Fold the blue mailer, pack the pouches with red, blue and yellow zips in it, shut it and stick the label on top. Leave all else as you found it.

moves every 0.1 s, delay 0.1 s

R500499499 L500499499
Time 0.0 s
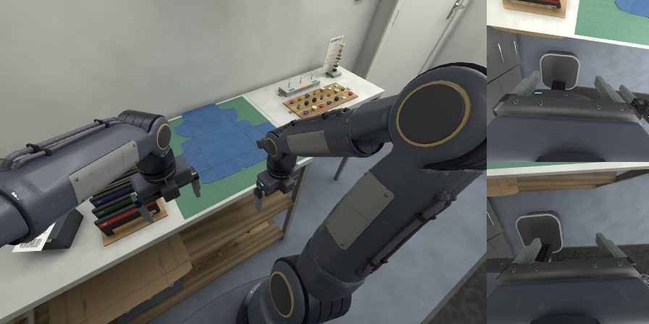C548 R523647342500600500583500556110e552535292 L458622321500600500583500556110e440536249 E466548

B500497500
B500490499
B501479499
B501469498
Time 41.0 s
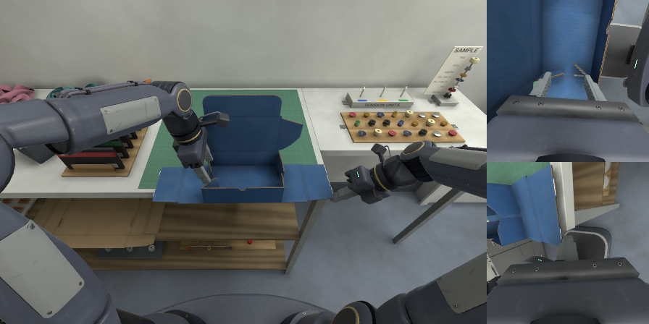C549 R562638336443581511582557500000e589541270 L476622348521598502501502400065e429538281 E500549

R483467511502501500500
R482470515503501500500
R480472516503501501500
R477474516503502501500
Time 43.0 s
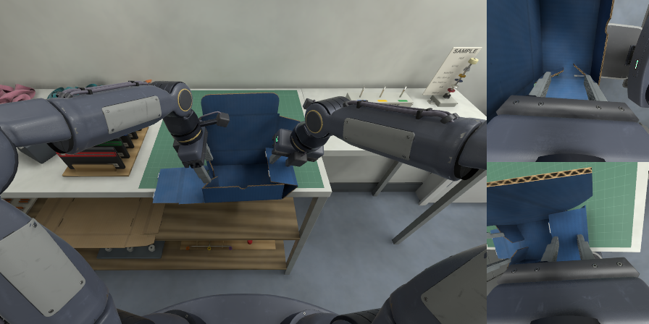C548 R524620354477591534597524501036e574536273 L476623349521598502502502400066e430538283 E500549

R493528507505500486500
R499501503500500500500 L499501502500500500500
hold
hold
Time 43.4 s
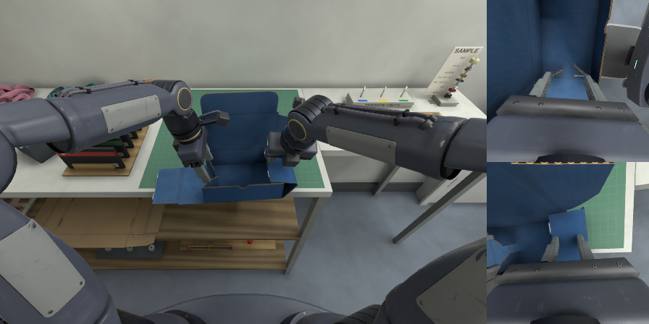C549 R524619354487592537599514501036e571535272 L476622348521598502502502400066e430537282 E500549

hold
hold
R500502499499498496500 L500505499
R500502499499496491500 L500507499
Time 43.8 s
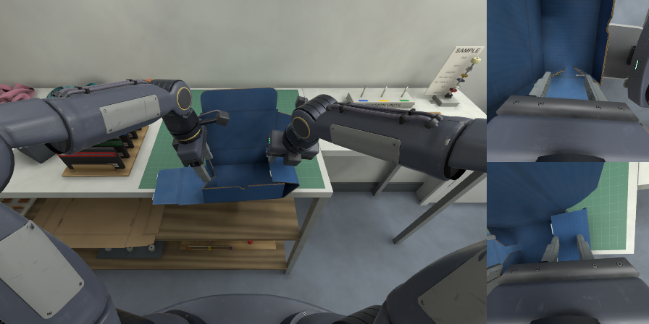C549 R524619354485592537599516501036e572535272 L476622348521598503502503400066e430537281 E500549

R500502499499496489500 L500509499
R501503499499496490508 L500510498
R503504499499497493500
R505504498499499496516
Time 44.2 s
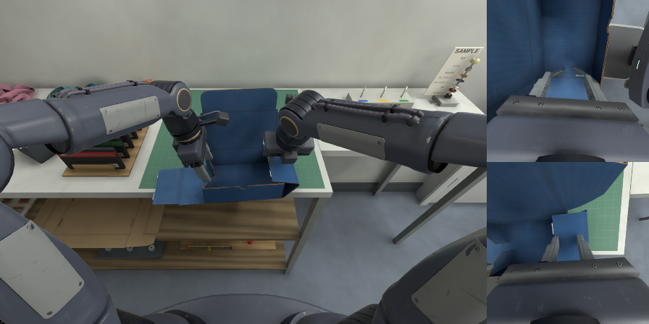C549 R524619355496593536600502507036e569535275 L476622349522598504502503400066e430537281 E500549

R507505498499500498500
R504505498499500499512
R505504498
R505504498499499499509
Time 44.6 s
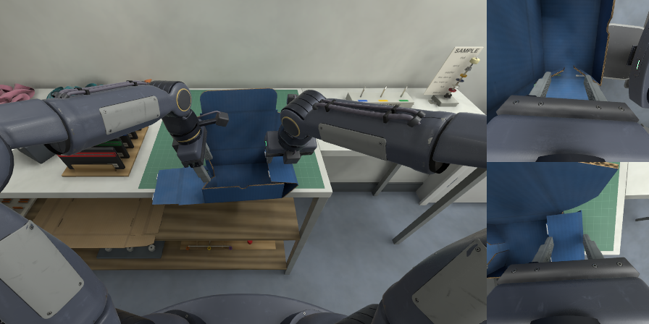C549 R526619355497593536600501507059e569535274 L476622349521598504502503400066e430537281 E500549

R506504498
R504504498498500500500
R504506499497500505500
R503508499495499511500
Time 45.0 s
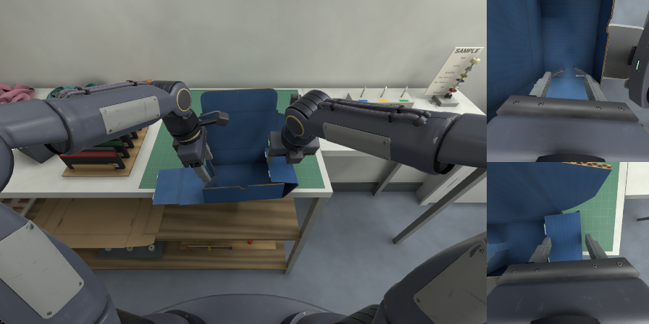C549 R527619355495593536600502507068e570535274 L476622349522598504502503400066e430537281 E500549

R503509500494499514500
R502509500495499515500
R501509500495499515500
R501508500495499515500
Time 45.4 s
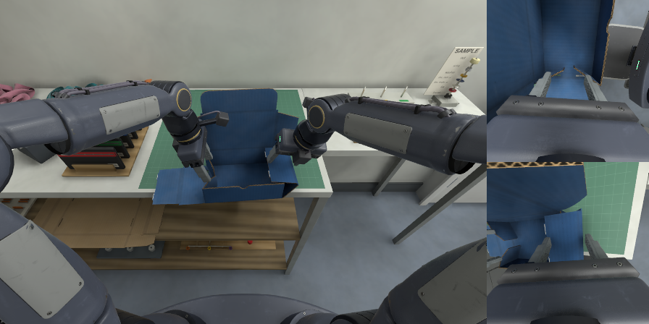C549 R527621355475592529597524508068e575536274 L476622349522598504502503400066e430538281 E500549

R500508501495499514500
R499507501496499513500
R497505501498500508500
R494503501499501502497
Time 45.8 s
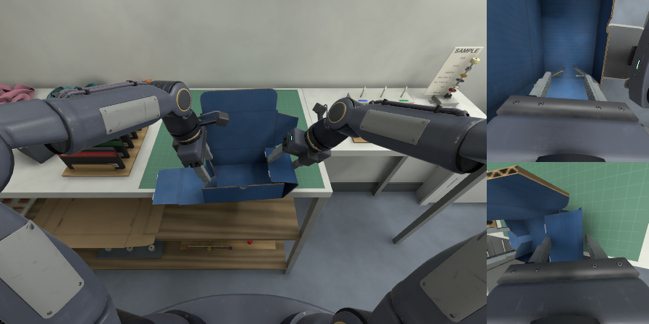C549 R526624355451585522587548507068e579539277 L476622349522598504502503400065e430538281 E500549

R491502501
R489503501500500498496
R489503500
R488502500500500498500
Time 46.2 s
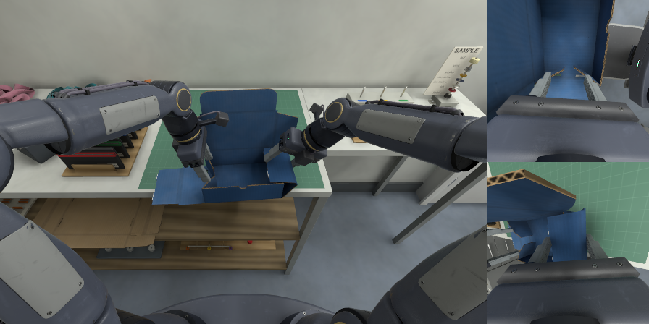C549 R523624356451585522587548507068e579539278 L476622349521598503502503400065e430538281 E500549

R486501500
R488501500
R495499500501500500500
R498499500
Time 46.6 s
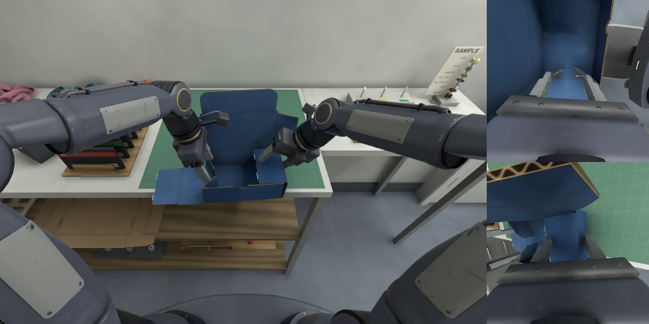C549 R519624356453586522588547506064e577539280 L476622348522598503502503400065e430538281 E500549

hold
hold
R499502501503501493494
R499505502506502487490
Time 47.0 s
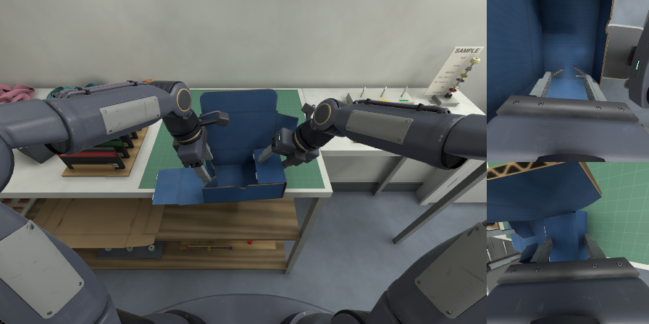C549 R519624356454586523589546507063e577539279 L476622348522598503502503400065e430538281 E500549

R499507502507502484500
R500507503507502484489
R500507504508502484500
R499508505509501484490
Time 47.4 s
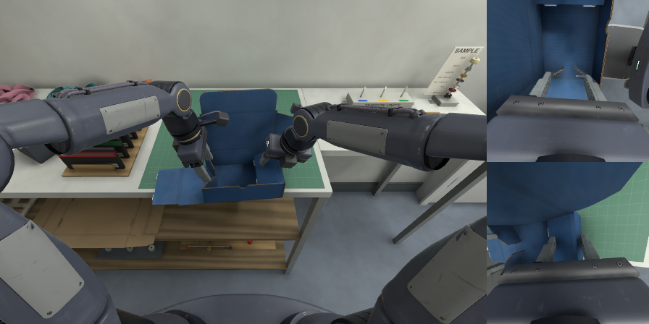C549 R520627357476591533597523507048e571537279 L476622349522598503502503400065e430538281 E500549

R501510506509501485500
R500511507511501487495
R502515511514501492500
R501517512515500498490
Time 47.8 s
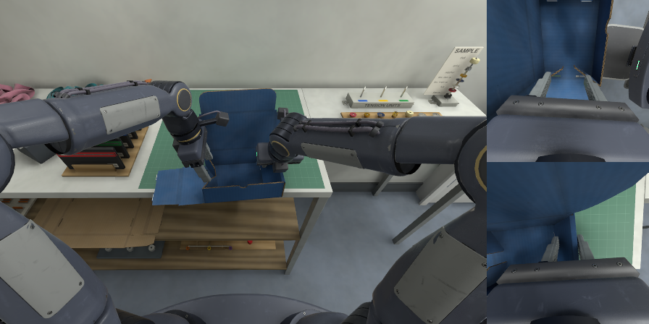C549 R521629359495589545600502507036e562535279 L476622349522598503502503400066e430538281 E500549

R504512507510499501483
R504507502503500501490
R507507502500501500490
R510507502500502499490
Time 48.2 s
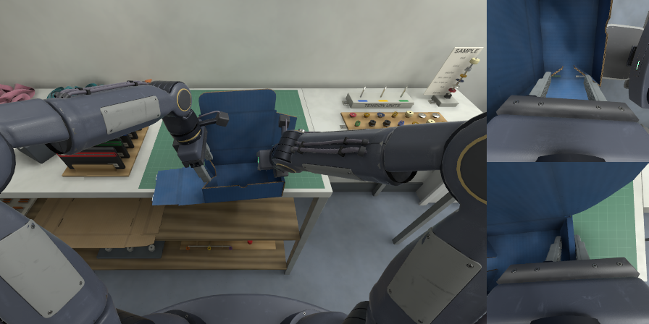C549 R522632362494582557600501509024e558534279 L476622349522598503502503400065e430538282 E500549

R510507502500502498490
hold
R509507502499502496490
R508507502499502496490
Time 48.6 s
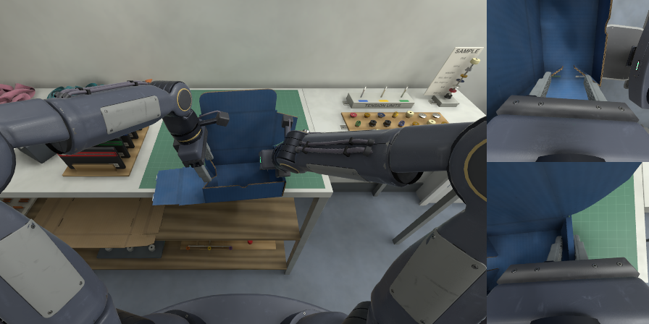C549 R522632362492582557600503509021e560534278 L476622349522597503502503400065e430538282 E500549

R508507502500502496490
hold
hold
hold
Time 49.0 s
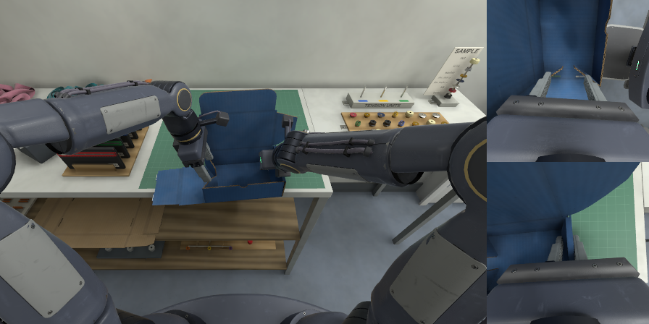C549 R522632362492581557600503509020e560534278 L476622349522597503502503400065e430538282 E500549

R507505501
R507504501499501496500
R506502501
R505500501499500496500
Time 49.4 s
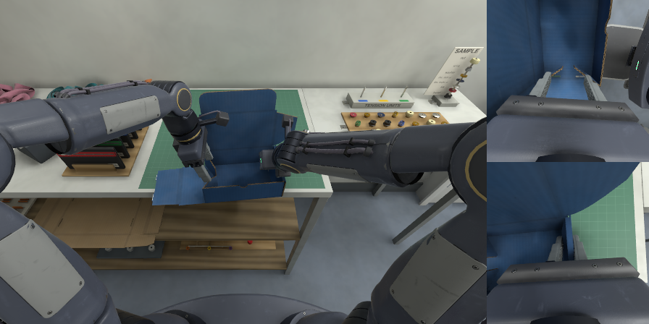C549 R522632362492582557599503510019e560534278 L476622349522597503502503400065e430538282 E500549

R504500501500500497491
R503500501500500497492
R503501500500501497492
R503501500500501498492
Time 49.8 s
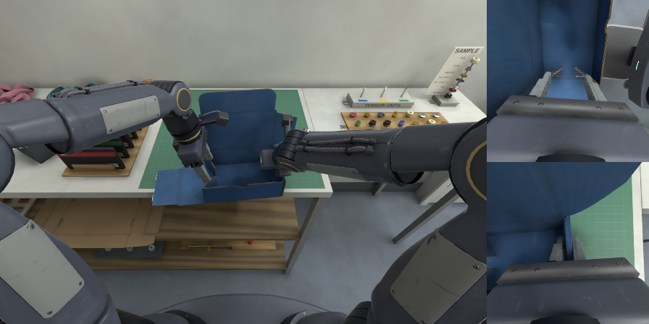C549 R523632362493582557599502510015e560534278 L476622349522598503502503400065e430538281 E500549

R502501500500500498494
R501501500500500499495
R501501500500500499495
R501501500500500499495
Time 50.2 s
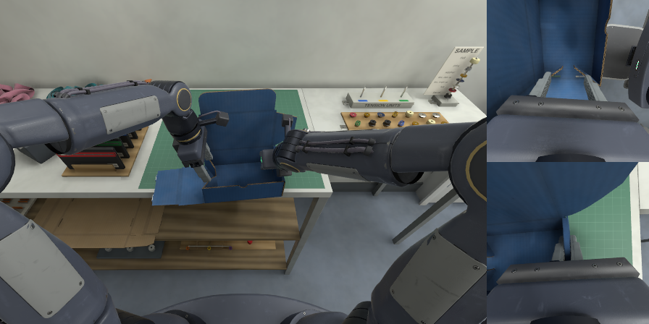C549 R523632362494582557600501510009e559534278 L476622349522598503502503400065e430538281 E500549

R500501500
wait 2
R500504500500501500508
R500508500
R500512500
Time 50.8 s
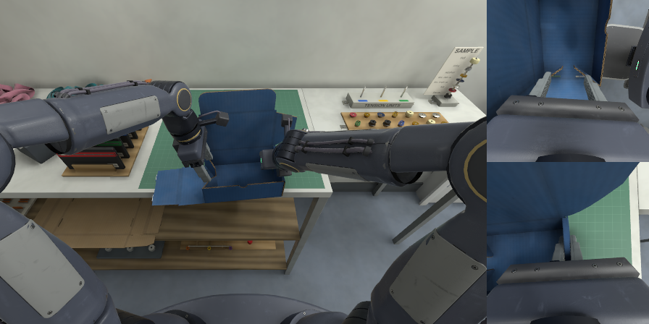C549 R523632363495582557600500510009e559534278 L476622349522598503502503400065e430538282 E500549

R500515500499500500500
R500514500499500500508
R500513500
R500513500
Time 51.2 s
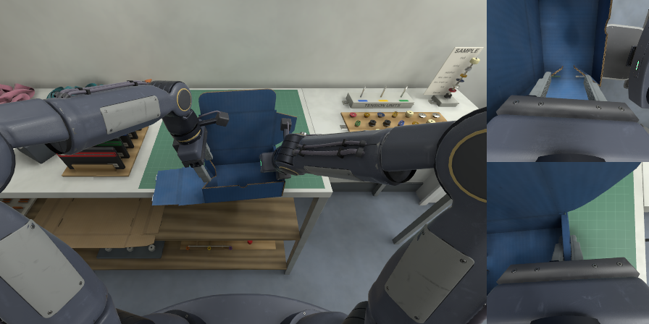C549 R523635362494582557599500510010e557535280 L476622349522598503502503400065e430538282 E500549

R500515500
R500515501
hold
hold
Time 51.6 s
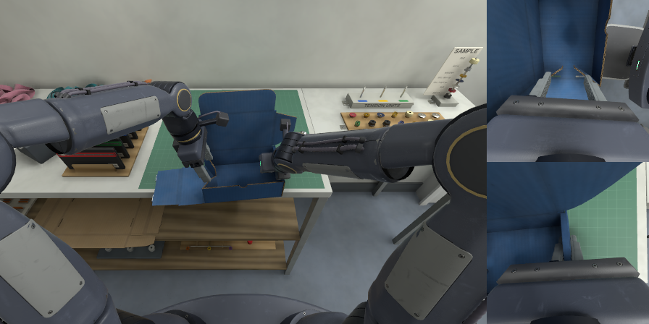C549 R523636362494584553600501509011e558535281 L476623349522598503502503400065e430538282 E500549

L500509499
R500511502505499499490 L499508499
R500507502 L498500498
R500503502 L494493497498499500485
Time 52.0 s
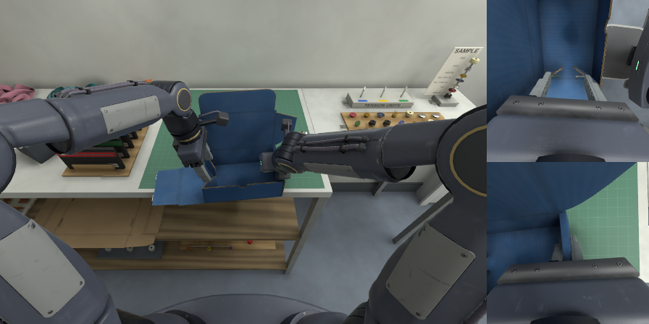C549 R523636362494584553600502508010e559536281 L476622349522598503502503400065e430538282 E500549

R500502502 L485492494495490497500
L477494491492481494469
R502502500504503500500 L474497488491477493500
R503503496504505500500 L474498488491476494460
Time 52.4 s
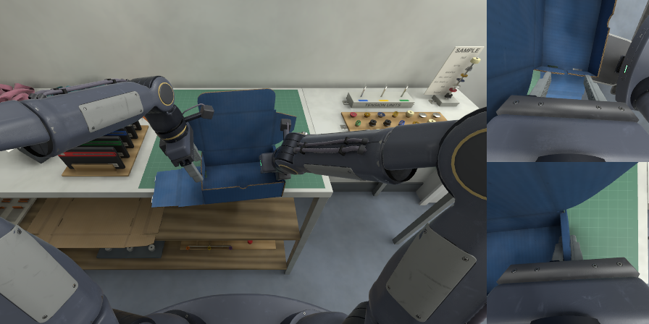C549 R523636361494584554599500510009e559535280 L469620346527596499520493402058e427537278 E500549

R503503492503506500500 L473499488490476493468
R504503492503506500500 L474499488490476493472
R504504493503505499500 L475500489491476493500
R504504493502505499500 L475502490491477494493
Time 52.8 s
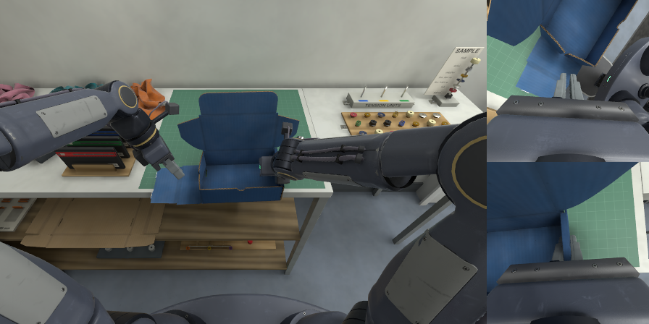C549 R524636358498583555600501503009e557534277 L457619341538592497553476419006e423536271 E500549

R504504496 L475506491490477494500
R503504497 L475510493490476493500
L475515495491476493500
L475518496491476493500
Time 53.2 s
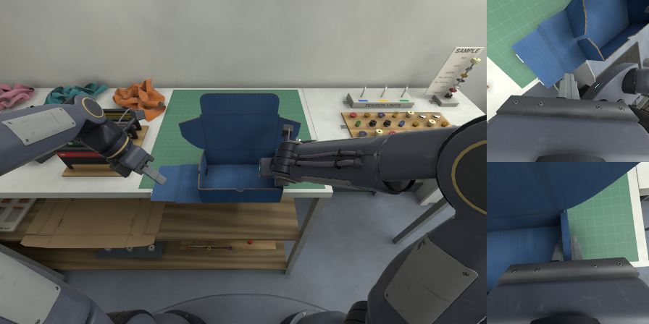C549 R524636357500583556600500500009e556533276 L448622338547588499572461442000e421536267 E500549

L475520496490476493500
L476520496490476493500
L477518496491476494500
L478517496492477494500
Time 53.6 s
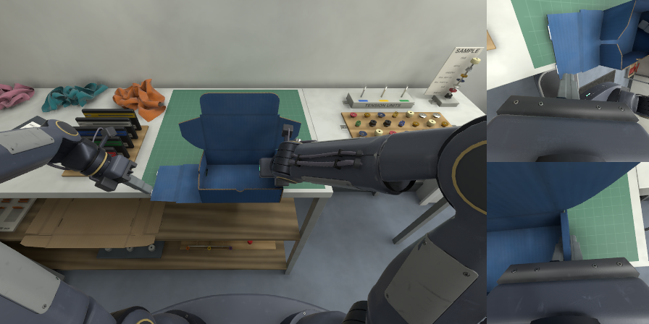C549 R524636357500583556600500500009e556533276 L435631336556583506582446482000e418538270 E500549

L486511498495486496500
hold
L500500500
hold
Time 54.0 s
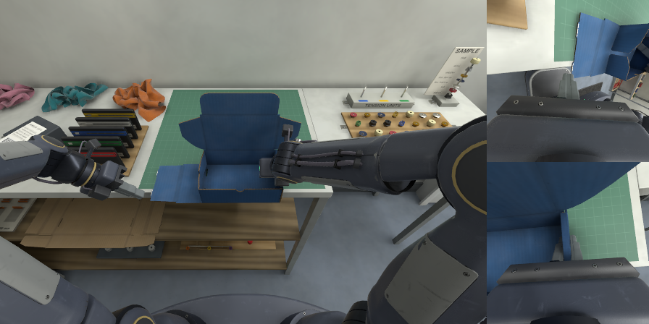C549 R524636357500583556600500500009e556533276 L430635336558580511581441500000e417539271 E500549

hold
hold
L502499499
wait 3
L499506499500499501500
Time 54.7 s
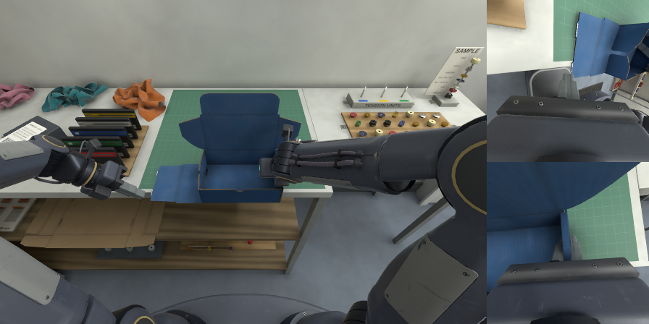C549 R524636357500583556600500500009e556533276 L431635335558580511581441499000e417539271 E500549

L497513500500498502500
L499516500
L504515499
L508509499
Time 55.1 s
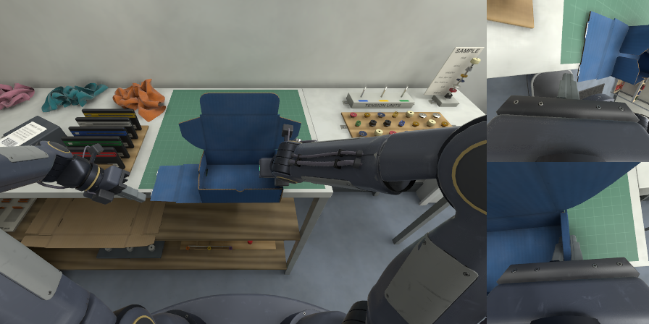C549 R524636357500583556600500500009e556533276 L430641336557581512582443501000e416540274 E500549

L511503499
L513499499
L513497499
L510485500
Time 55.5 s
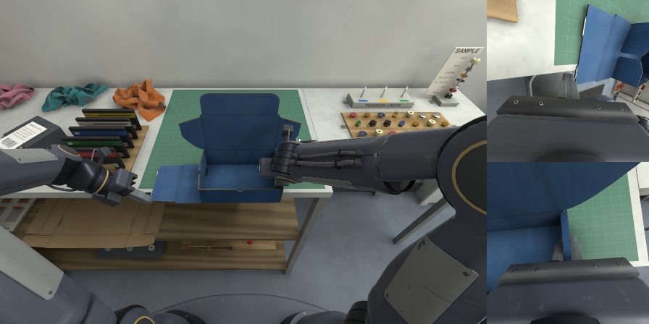C549 R524636357500583556600500500009e556533276 L435642336557582512582443501000e416540274 E500549

L510472502
R502504499502500500500 L514467506501500499500
L516467510502500499500
L517471512502499500500
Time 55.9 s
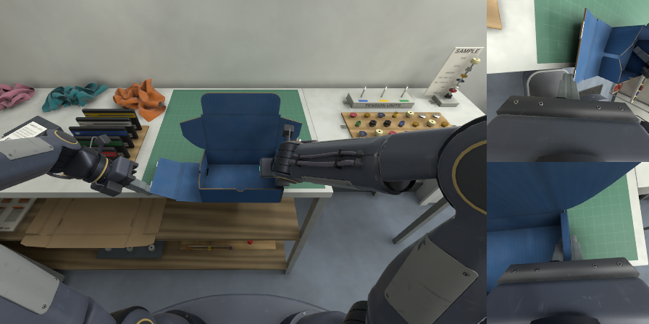C549 R524636357500583556600500499009e556533276 L438631338557581513582443501000e418537269 E500549

L519472513503498500500
L521474514503498500500
L522476515503498500518
L524479516503498500500
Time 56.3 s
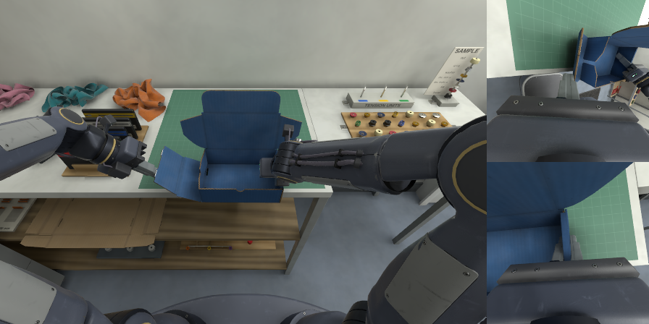C549 R524636357500583556600501499009e556533276 L446620344556581517582443501000e420536265 E500549

L525483516503498499540
L527490513503498499540
L528499509502499500540
L528507505501499500534
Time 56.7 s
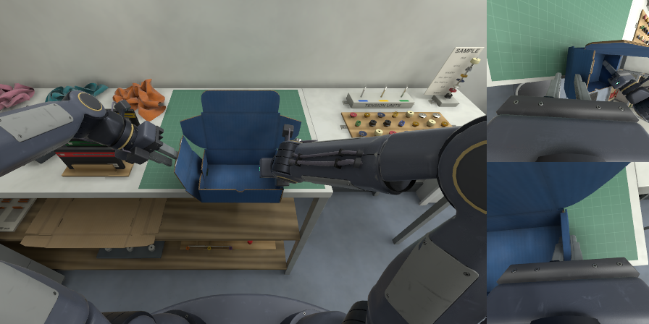C549 R524636357500583555600500499009e556533276 L455614349556580521582443501026e421535265 E500549

L527514503501499500522
L525520501
L524523500500500501492
L524517501501500507500
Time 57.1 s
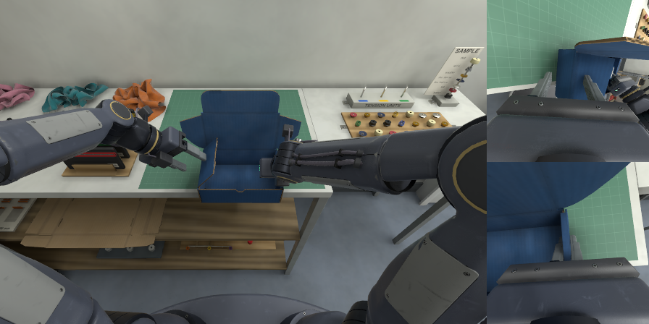C549 R524636357500583555600500499009e556533276 L468621351556580523582442501063e423536269 E500549

L522508503503499513488
L515504503505498516500
L506505503505497517496
L501506503506498517500
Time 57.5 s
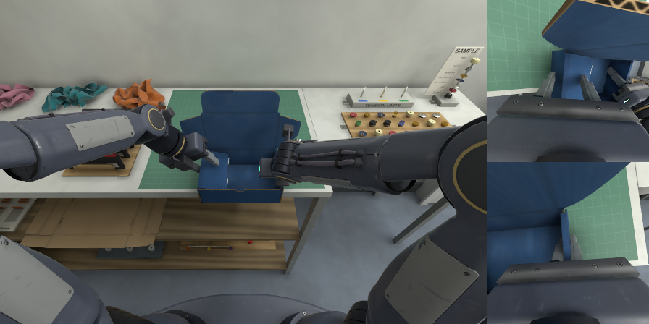C549 R524636357500583556600500499009e556533276 L475624353540587528591458500047e427535272 E500549

L499506504506498517495
L498506504506498517500
L498507505507498517494e526495501
L497509504508498517495
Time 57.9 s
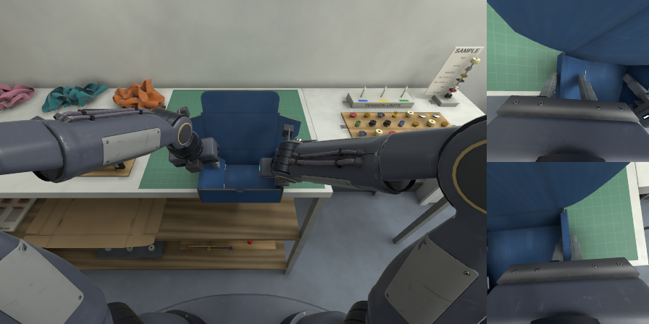C549 R524636357500584555600500499009e556534276 L475627355516591537598482500038e435534272 E500549

L498510506510499515500
L497513510513499510500
L497515511515499504482
L496510506510500500500
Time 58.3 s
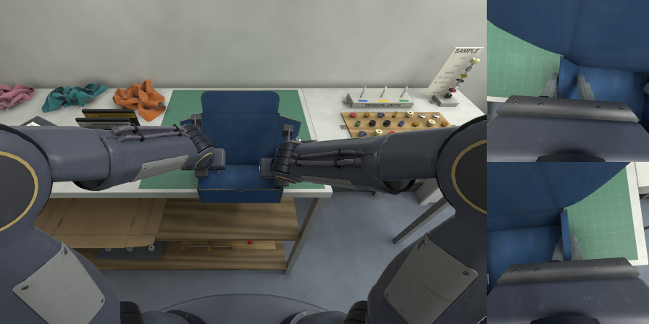C549 R524636357500583555600500499009e555534276 L474632358500585552600500501037e447532272 E500549

L493503501504500500463
L491500500
L492499500
L491499500
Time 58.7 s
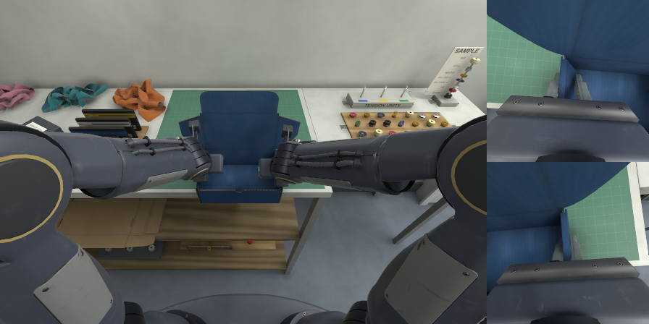C549 R524636357500583556600501500009e555533276 L473633359501582558600499500025e452532272 E500549

L495499500
L500497500
L500496500
hold
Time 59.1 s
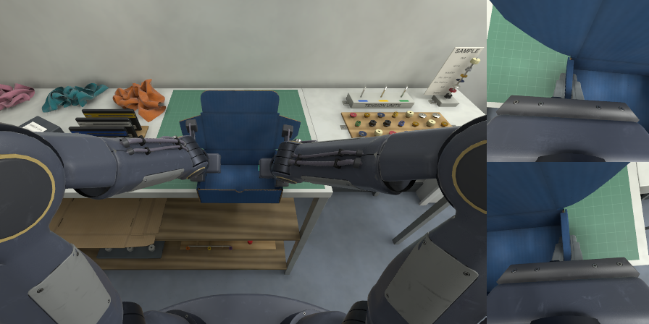C549 R524636356500583555600501499009e555533276 L471633359500582558600500500009e451532271 E500549

hold
hold
L499502500499499499508
L499505500
L499507499
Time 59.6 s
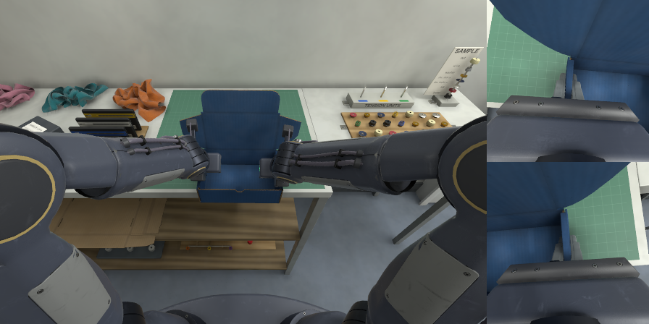C549 R524636356499583555600501499009e555533276 L471632359499582558600501500009e451532271 E500549

L500509499500499500500
L499512499
L499512499500499500508
L499512499
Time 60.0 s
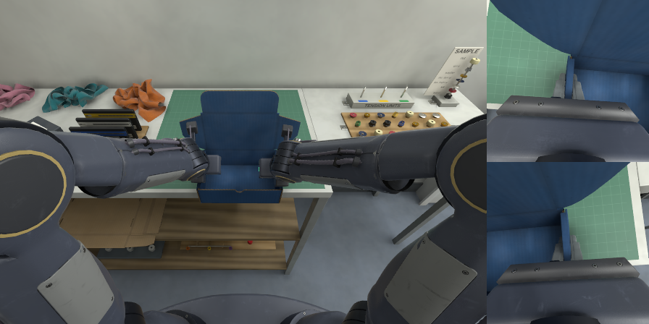C549 R524636356500584555600500499009e555534277 L471635359500582557600500500010e452532273 E500549

L499513500
L499513501
L499512501
hold
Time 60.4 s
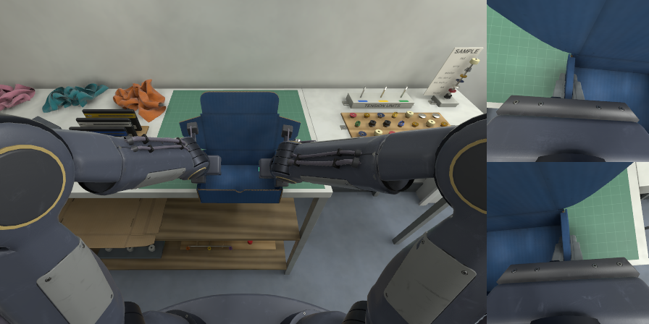C549 R524636357500583555600500499009e555534277 L471636359500584555600500501010e451533274 E500549

hold
hold
hold
R503502501 L499505502503500501490
R503501503 L499500503
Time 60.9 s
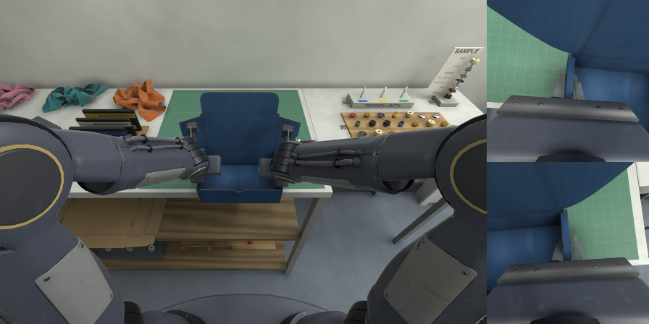C549 R524636357500583555600500499009e555534277 L471636359500584555600499501010e450533274 E500549

R503501512 L500499513
R503501523 L500499524503500500500
R502502528 L499501529
R502503530 L499501530
